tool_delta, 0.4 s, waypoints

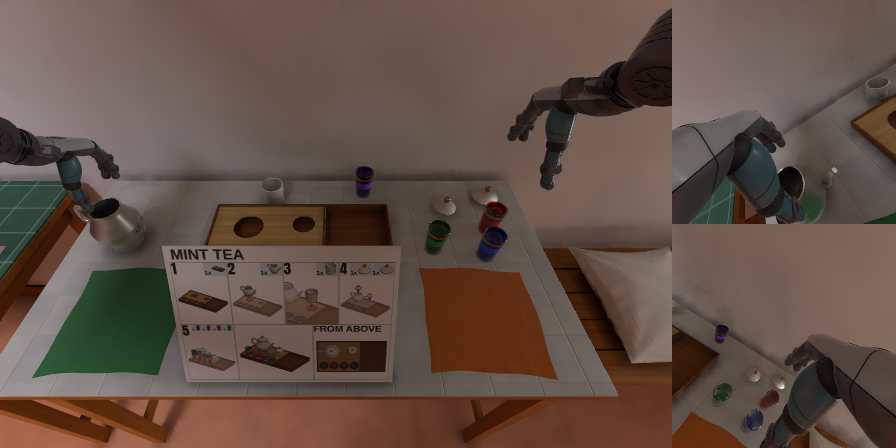R 367 377 505, 1 100 -1, 0 1 100, 119, tips 21 -14 152, 30 130 154, 6 130 154. L -552 521 569, 1 100 -1, -1 -1 -100, 94, tips 22 -1 153, 30 -115 155, 6 -116 154. Base. Head 0 49. Camera 725, 0 75 66, 100 0 0

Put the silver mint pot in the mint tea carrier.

R500501500t500500500i500500500m500500500 L471490533501499500501t500500500i500499500m500500500 B500500500
